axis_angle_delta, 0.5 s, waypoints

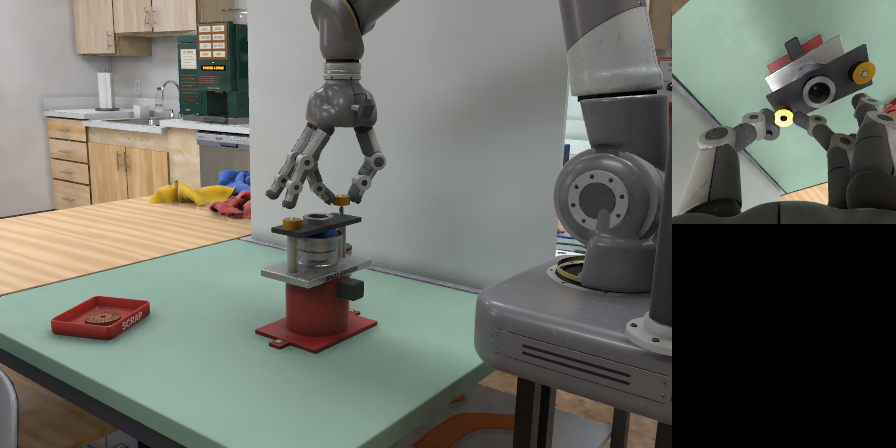R 505 -9 224, 0 0 -100, 48 88 0, 23, tips 0 -25 175, 30 97 176, 0 22 178, -30 107 171. Camera -218 831 415, 64 -74 -22, -75 -66 1

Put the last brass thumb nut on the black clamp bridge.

position: -0.1 0.0 -1.9; rotation: 0.05 -0.99 0.14 0.2; gripper: 0.8; thumb: 0.0 0.9 -0.3; index: 0.0 0.0 0.0; middle: 0.0 -1.3 -0.4; ring: 0.0 0.1 -0.1
